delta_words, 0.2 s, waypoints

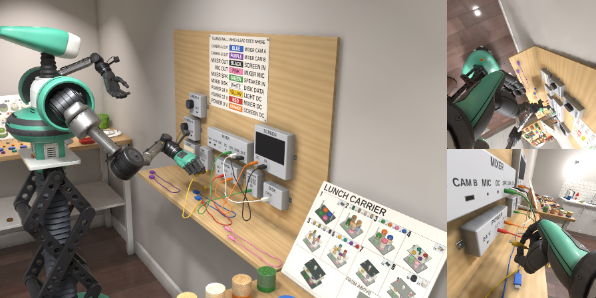R -81 621 1774, 60 80 -3, 41 -34 -85, 0, tips 19 35 107, 19 55 109, 7 45 62, -11 43 55, -22 42 50. L -467 329 2180, 78 21 -59, 5 -96 -27, 20, tips 15 -29 124, 21 -64 125, 4 -65 125, -12 -65 122, -28 -67 109. Base. Camera 737, 0 28 96, 100 -1 0

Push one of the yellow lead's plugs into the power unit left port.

R right 24 down 9 away 11 cw 2t500514492i503486490m500499500r501500500l500500500 L right 0 open 1t500500500i500500500m500500500r500500500l500500500 B500500500
